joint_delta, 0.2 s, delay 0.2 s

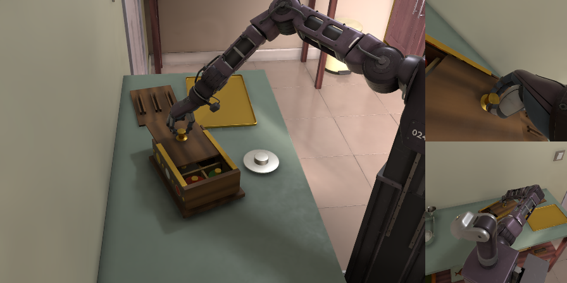R joints 45 107 -85 89 62 -22 57, 289 -639 117, -1 -4 -100, 72 -69 2, 21, tips 13 23 104, 20 56 105, 5 57 105, -8 31 53, -18 33 44. Torso joints 835. Base. Camera 1046 96 914, -61 -49 -62, -63 77 1

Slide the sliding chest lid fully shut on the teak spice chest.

R553491507644330362684485t502517494i499492498m500490496r500501500l500500500 B500500500
